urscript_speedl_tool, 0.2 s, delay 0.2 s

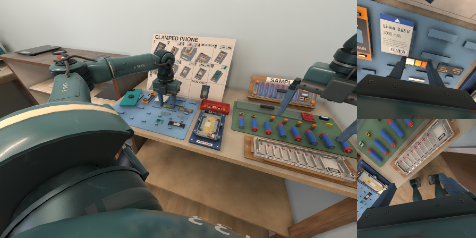R 309 213 244, 0 100 0, 67 0 -74, 110. L -52 372 550, 0 100 0, 94 0 -34, 52. Base. Head 48 40. Camera 389, 0 64 77, 100 0 0

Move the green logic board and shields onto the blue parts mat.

speedl(in_tool([0.000, 0.000, 0.000, 0.00, 0.00, 0.00]), a=5) # right
rq_move(0) # right
speedl(in_tool([0.000, 0.000, -0.006, 0.00, 0.00, 0.00]), a=5) # left
rq_move(121) # left
set_base([0.000, 0.000, 0.00])
set_head([0.00, 0.00])
